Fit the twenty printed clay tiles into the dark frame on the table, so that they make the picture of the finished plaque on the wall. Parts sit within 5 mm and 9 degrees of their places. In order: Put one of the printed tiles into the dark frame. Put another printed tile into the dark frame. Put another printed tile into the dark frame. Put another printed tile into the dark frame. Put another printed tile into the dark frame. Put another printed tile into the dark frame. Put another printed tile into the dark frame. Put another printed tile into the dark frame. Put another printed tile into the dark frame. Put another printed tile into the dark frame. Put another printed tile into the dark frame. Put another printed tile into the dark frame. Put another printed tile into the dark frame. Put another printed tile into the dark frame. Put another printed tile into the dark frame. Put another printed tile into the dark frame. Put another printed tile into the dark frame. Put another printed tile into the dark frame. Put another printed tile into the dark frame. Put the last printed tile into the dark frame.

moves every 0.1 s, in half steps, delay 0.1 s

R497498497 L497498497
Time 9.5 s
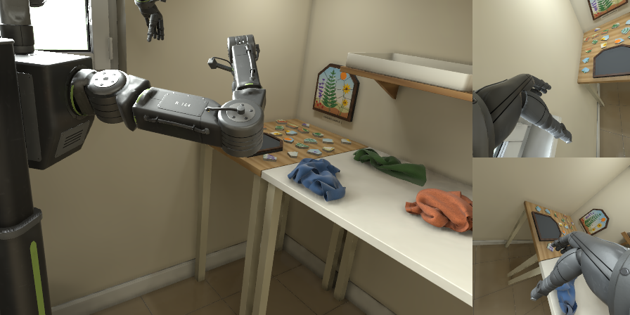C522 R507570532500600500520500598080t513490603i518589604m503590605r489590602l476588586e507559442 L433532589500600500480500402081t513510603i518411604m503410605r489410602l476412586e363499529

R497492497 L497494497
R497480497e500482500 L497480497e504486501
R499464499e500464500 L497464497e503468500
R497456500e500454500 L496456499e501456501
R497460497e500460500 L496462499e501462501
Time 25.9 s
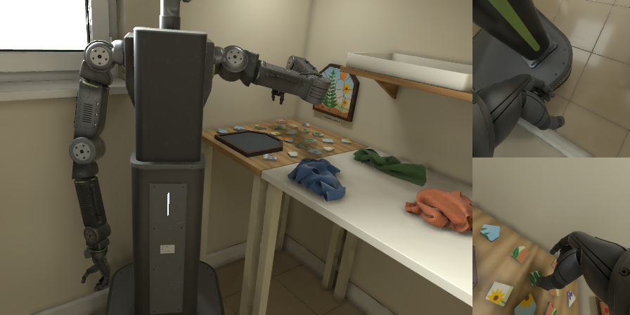C522 R554597684500600500456500590034t513507604i513572606m505537562r492534555l482533550e574564592 L388742528442579481420440491040t513487604i518434605m503434606r490434602l477432592e385622551

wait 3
Re498508499
Re494524503
Re489538508
Re485548510
R497500501
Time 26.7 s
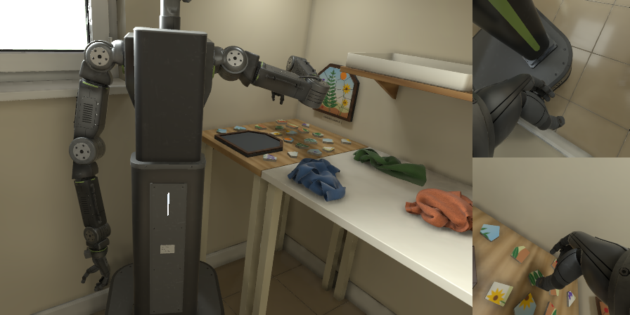C522 R554597684500600500456500590035t513506604i513572606m505537562r492534556l482533550e573567592 L388742528442579481420440491040t513487604i518434605m503434606r490434602l477432592e385622551

hold
hold
hold
R500498500
R503502511
R507508529500502500500e501484523
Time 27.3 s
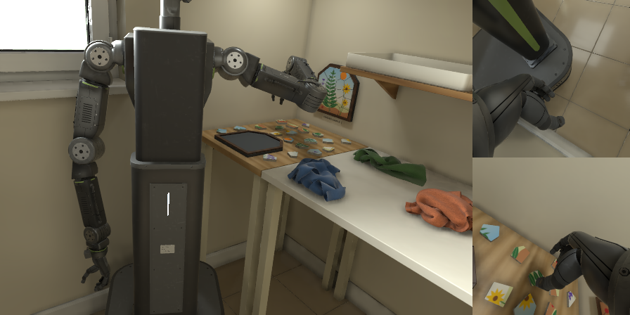C522 R554598685500600500456500590035t513506604i513572606m505537562r492534556l482533550e572571593 L388742528442579481420440491040t513487604i518434605m503434606r490434602l477432592e384622551

R513520551
R520532571
R530540578500504500500e494458568
R537544582e477502574
R537548585503504499500e456554583
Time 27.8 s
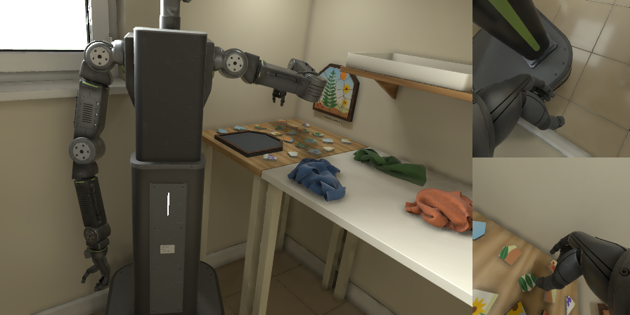C522 R557603695500600499457501590035t513506604i513572606m505537562r492534556l482533550e572563602 L388742528442579481420440491040t513487604i518434605m503434606r490434602l477432592e385622551

R533558596e435570601
R529566601
R525568596
R517564580
R510554556
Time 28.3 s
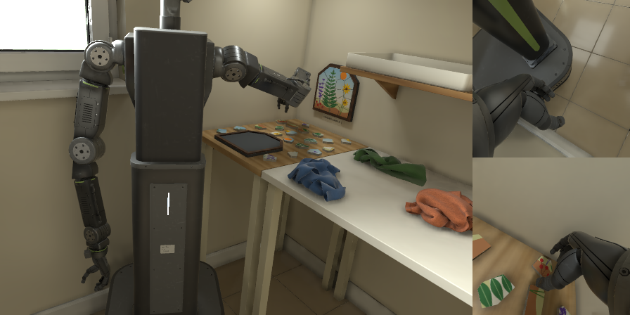C522 R565615714498600499458500591035t513506604i513572606m505537562r492534556l482533550e559574623 L388742528442579481420440491040t513487604i518434605m503434606r490434602l477432592e384622551

R504540534
R502522517
hold
R500502500
hold
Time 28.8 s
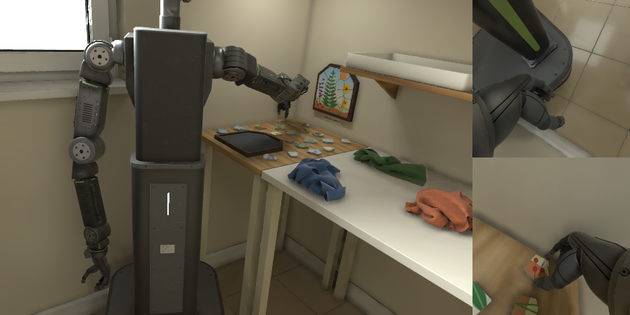C522 R567623722499600500458500591035t513506604i513572606m505537562r492534556l482533550e550573635 L388742528442579481420440491040t513487604i518434605m503434606r490434602l477432592e384622551

hold
R497512498
R497526498
R497536498
R498534499
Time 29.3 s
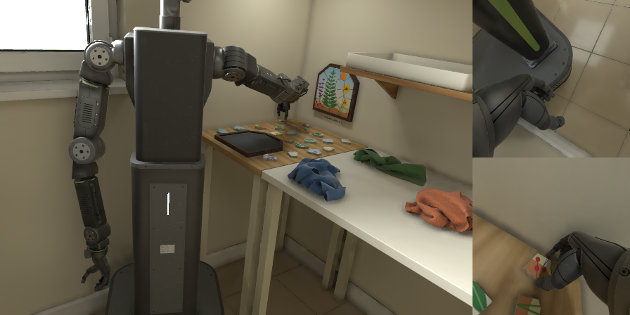C522 R567626722500600500458500591035t513506604i513572606m505537562r492534556l482533550e549574635 L388742528442579481420440491040t513487604i518434605m503434606r490434602l477432592e384622551

R498528499
R498520499
R499510497
hold
hold
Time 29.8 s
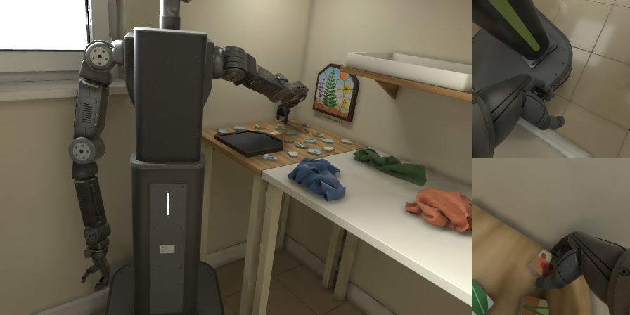C522 R567631722500600500458500591035t513506604i513572606m505537562r492534556l482533550e546574638 L388742528442579481420440491040t513487604i518434605m503434606r490434602l477432592e384622551

Rt500504500i500499500
Rt500506500i500496500
hold
Rt499500500i500501500
Rt500504500i500497500r500500499
Rt500509499i500492499m500500497r500500497l501500498
R499496497
R499486497t501510499i501491499l501500498
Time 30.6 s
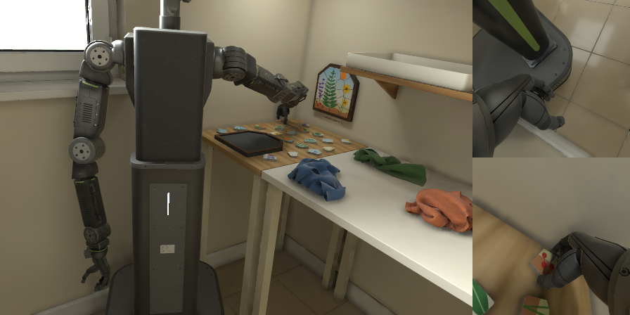C522 R567631722500600500458500591030t513511604i513570605m505537561r492534554l482533549e546575637 L388742528442579481420440491040t513487604i518434605m503434606r490434602l477432592e384622551

R497474496500502500500i501490499m500500497r500500498l501500498
R493452492501510498500t500510499r500500498
R488436484500518500500m500500497r500500498l500500498
R478430470502524501500
R468436459502524501500m500500498r500500498l500500498
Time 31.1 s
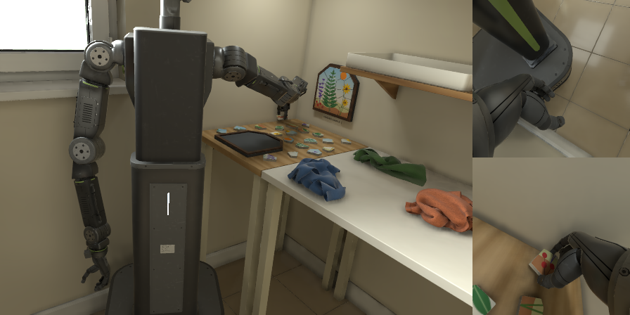C522 R567625722501600500463500593029t512511604i513569605m505537557r492534551l483533546e551576632 L388742528442579481420440491040t513487604i518434605m503434606r490434602l477432592e384622551

R462458456502518501500
R465480460t501510499m500500498r500500498l500501498
R476494473
hold
Rm500501499r500501499l500501499
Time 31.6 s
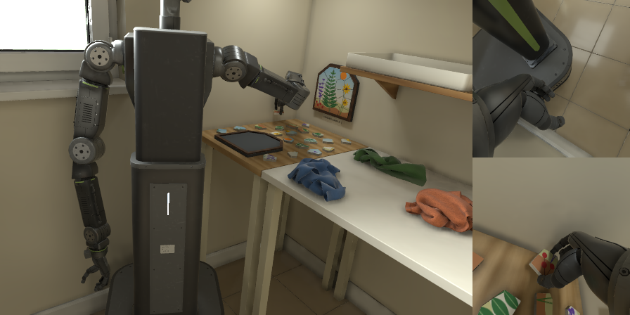C522 R561617714501600501474499596029t512511604i513569605m505537554r492534549l482534544e561576618 L388742528442579481420440491040t513487604i518434605m503434606r490434602l477432592e384622551

hold
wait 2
R498500499r499501499e499492502 L500496500e503496499
Re499490502 L500490500e503490499
Re497486501 L498482499e503482499
R499498497500500500500e495484502 L498476499e502476501
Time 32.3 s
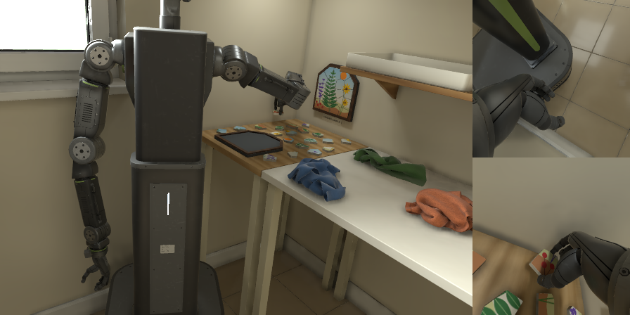C522 R560618714500600500474500596030t512511604i513569605m505538553r491535547l482535543e562575618 L388742528442579481420440491040t513487604i518434605m503434606r490434602l477432592e385621551

Re495482502 L499472497e502470501
Re492480502 L500466500e502466501
Re489476503 L500460500e500460500
Re489474503 L500456500e500454500
Re486470504 L498452499e500452500
